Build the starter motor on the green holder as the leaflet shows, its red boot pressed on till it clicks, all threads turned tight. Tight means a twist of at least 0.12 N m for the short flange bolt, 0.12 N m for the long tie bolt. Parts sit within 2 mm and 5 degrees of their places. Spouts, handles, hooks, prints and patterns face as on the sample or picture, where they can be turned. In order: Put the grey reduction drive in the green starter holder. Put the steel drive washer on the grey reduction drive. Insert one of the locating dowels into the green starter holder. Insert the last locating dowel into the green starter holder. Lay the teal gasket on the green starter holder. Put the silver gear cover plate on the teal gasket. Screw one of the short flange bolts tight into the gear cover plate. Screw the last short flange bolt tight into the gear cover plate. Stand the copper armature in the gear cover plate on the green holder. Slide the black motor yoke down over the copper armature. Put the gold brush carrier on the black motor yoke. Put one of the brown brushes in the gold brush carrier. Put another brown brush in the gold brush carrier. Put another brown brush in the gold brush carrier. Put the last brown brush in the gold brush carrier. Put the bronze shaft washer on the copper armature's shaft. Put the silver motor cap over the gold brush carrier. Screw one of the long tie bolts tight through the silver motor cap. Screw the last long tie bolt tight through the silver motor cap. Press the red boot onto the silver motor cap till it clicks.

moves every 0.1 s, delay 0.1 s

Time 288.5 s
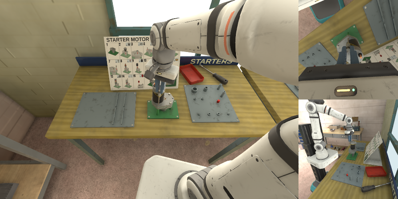C552 R509602340500600500410501543009e540510258

R501500500500523500500
R501500500500543500500
R501500500500553500500
R501500500500555500500
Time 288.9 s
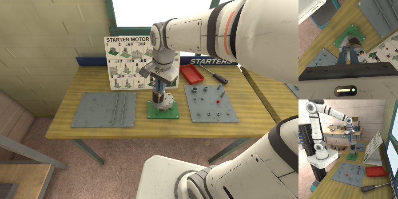C552 R509602340500600500435500576009e540510258

R501500500500556500500
R501500500500556500500
R501500500500556500500
R501500500500556500500
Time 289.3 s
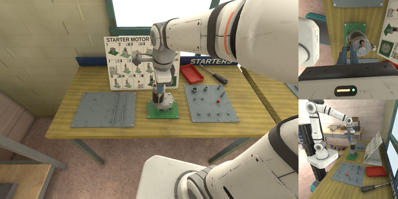C552 R509602340500600500511500599009e540510258

R501500500500555500500
R501500500500555500500
R501500499500556500500
R501500499500556500500
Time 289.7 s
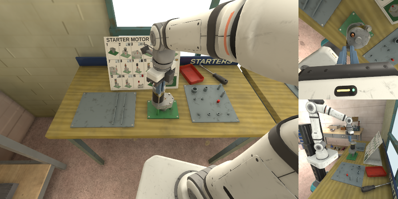C552 R509602340501600500580500560009e540510258

R501500499500556500500
R500500499500556500500
R500499499500556500500
R500499499500555500500
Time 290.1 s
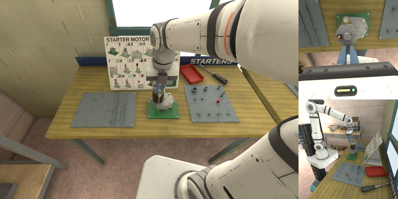C552 R509602340501600500598499483009e540510258

R500499499500555500500
R500499499500556500500
R500499500500556500500
R500499500500555500500
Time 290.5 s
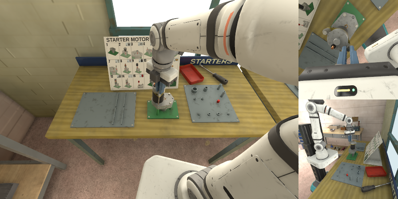C552 R509602340501600500555499416009e540510259

R500499500501555500500
R500499500501555500500
R500499500500555500500
R500499500500555501500
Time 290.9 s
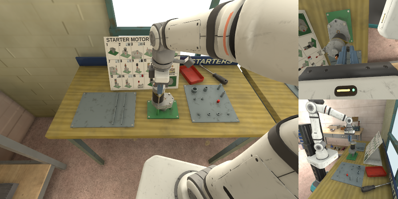C552 R509602340501600500476500403009e540510259

R500499500501555500500
R500499500501551500500
R500499500500532500500
R500499500500512500500
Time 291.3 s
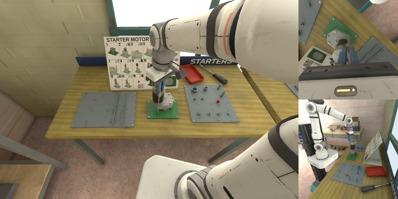C552 R509602340501600500416501445009e540510259

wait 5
R500498500
hold
hold
R500498500500500500510
R500498500500500500507
hold
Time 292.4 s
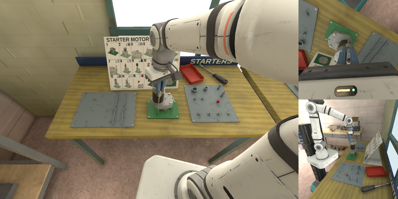C552 R509602340501600500414501449009e540510258

hold
R500500500500488500500
R500500500500467500500
R500500499500452500500
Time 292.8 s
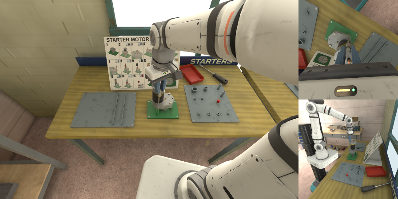C552 R509602340501600500421501438016e540510258

R500500500500447500500
R500500500500446500500
R500500500500445500500
R500500500500445500500
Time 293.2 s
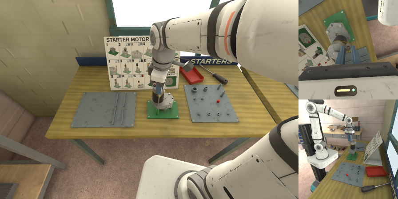C552 R509602340501600500488500401016e540510258

R500500500500446500500
R500500500500446499500
R500500500500446499500
R500500500499446500500
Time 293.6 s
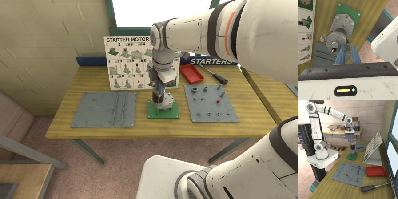C552 R509602340501600501564500423016e540510258

R501500500499446500500
R501500500500446500500
R500500499500446500500
R500500500500446500500
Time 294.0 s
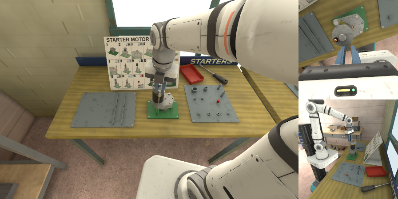C552 R509602340501600500600499492016e540510258

R500500500500445500500
R500499500500445500500
R500499500500446499500
R500500500500446499500
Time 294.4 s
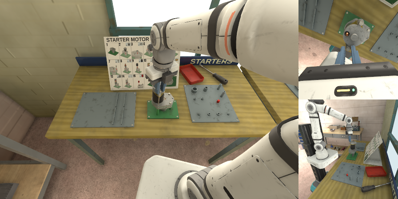C552 R509602340500600500574500567016e540510258

R500500500500446500500
R500500500500446500500
R500500500500446500500
R500500500500446500500
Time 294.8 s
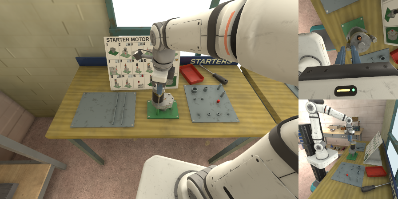C552 R509602340501600500504500600016e540510258

R500500500500446500500
R500500500500446500500
R500500500500446500500
R500500500500458500500
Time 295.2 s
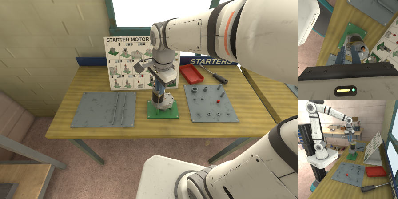C552 R509602340501600500431501572016e540510258

R500499500500479500500
hold
hold
R500500500500500500484
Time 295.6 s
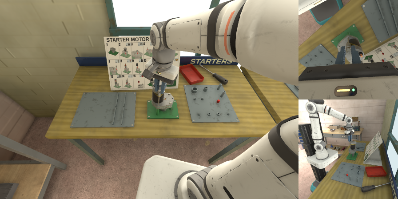C552 R509602340501600500413501549016e540510258

hold
hold
hold
hold
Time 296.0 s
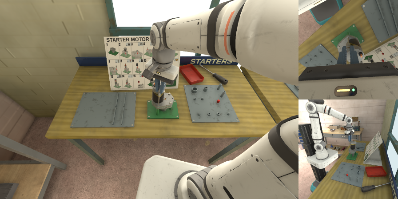C552 R509602340501600500413501549009e540510258

hold
R500500500500512500500
R500500500500534500500
R500500500500549500500
R500500500500553500500
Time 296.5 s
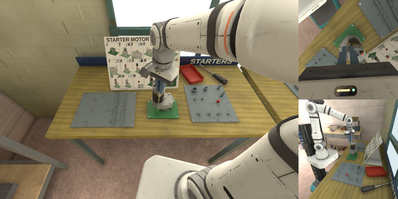C552 R509602340501600500433501575009e540510259

R500500500500554500500
R500500500500554500500
R500500500500554500500
R500500500500554500500
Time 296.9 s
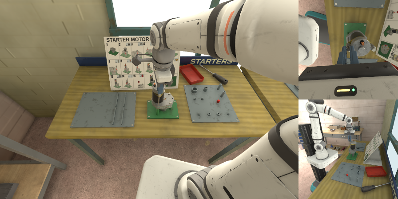C552 R509602340501600500507500600009e540510259

R500500500500554500500
R500500500500554500500
R500500500500555500500
R500500500500555500500
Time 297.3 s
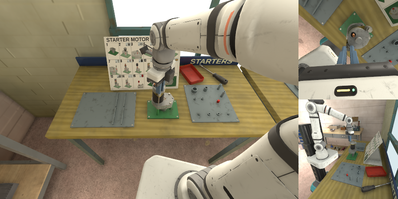C552 R509602340501600500577500564009e540510259

R500500500500554500500
R500500500500554500500
R500500500501554500500
R500500500501554500500
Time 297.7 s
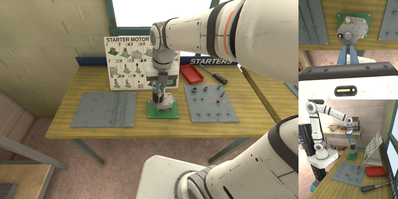C552 R509602340501600500599499489009e540510258

R500500500500554500500
R500499500500554500500
R500499500500554500500
R500499500500554500500
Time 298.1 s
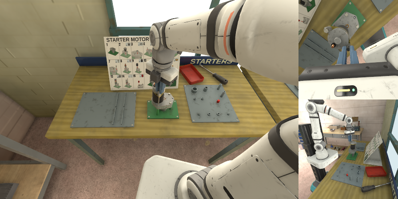C552 R509602340501600500561499421009e540510258

R500499500500555500500
R500499500501555500500
R500499500501554500500
R500499500500554500500
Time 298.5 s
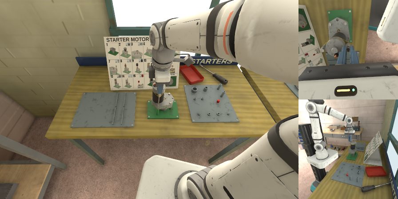C552 R509602340501600500485500401009e540510258

R500499500500554501500
R500499500501554501500
R500499500501542500500
R500499500500521500500
